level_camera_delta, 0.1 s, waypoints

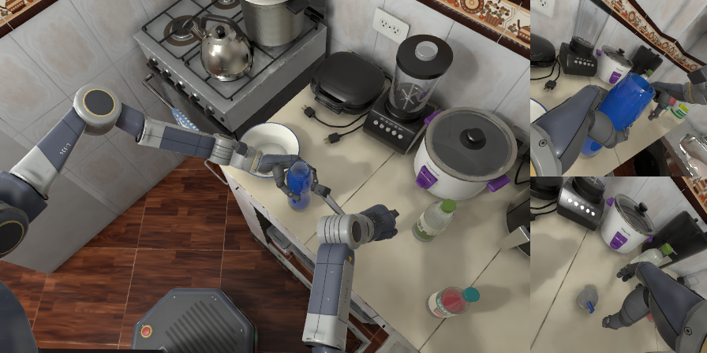R 160 899 271, -1 100 0, 87 0 49, 85, tips 15 -3 124, 24 97 126, 6 97 125, -10 40 66, -22 39 60. L 11 875 365, 53 37 -76, -82 1 -57, 34, tips 15 -22 123, 21 -71 124, 3 -70 125, -13 -77 121, -27 -83 110. Camera 1024, -9 90 42, 99 10 0

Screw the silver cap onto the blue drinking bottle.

R484530518500502500501t500500500i500500500m500500500r500500500l500500500 L430501488500534501485t504464488i499521495m501513496r500506499l500500500
